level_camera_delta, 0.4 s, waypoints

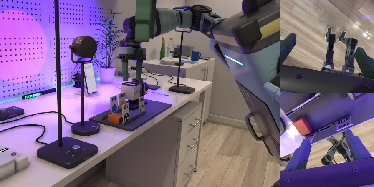R -23 208 1053, 2 99 -12, 69 7 72, 64. L 10 11 446, 0 100 0, 10 0 99, 110. Base. Camera 380, 1 25 97, 100 -5 0

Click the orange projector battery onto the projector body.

R464521431512479503500
